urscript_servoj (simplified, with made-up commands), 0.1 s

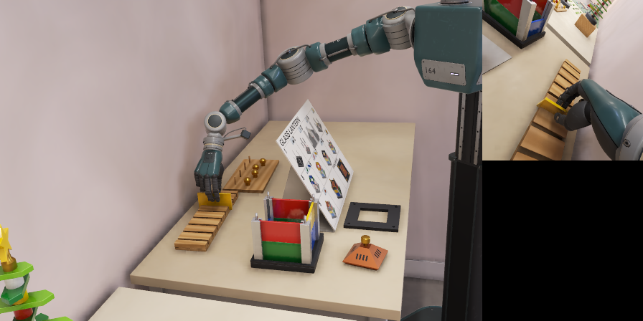R joints 63 53 -89 48 133 -45 -75, 609 -389 55, 1 1 -100, 72 70 1, 14, tips 15 32 125, 23 61 126, 6 61 125, -10 40 66, -21 39 60. Torso joints 817. Base. Camera 1222 891 714, -45 -81 -36, -85 51 -9
servoj([1.0921, 0.9169, -1.5528, 0.8297, 2.3195, -0.7841, -1.3044])
rq_move(217)
set_thumb([0.015, 0.032, 0.125])
set_index([0.023, 0.061, 0.126])
set_middle([0.006, 0.061, 0.125])
set_ring([-0.010, 0.040, 0.066])
set_little([-0.021, 0.039, 0.060])
set_torso([0.817])
set_base([0.000, 0.000, 0.0000])

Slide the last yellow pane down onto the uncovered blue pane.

servoj([1.0928, 0.9171, -1.5532, 0.8304, 2.3190, -0.7839, -1.3036])
rq_move(247)
set_thumb([0.015, 0.038, 0.124])
set_index([0.023, 0.055, 0.126])
set_middle([0.006, 0.056, 0.125])
set_little([-0.021, 0.039, 0.059])
set_base([0.000, 0.000, -0.0001])
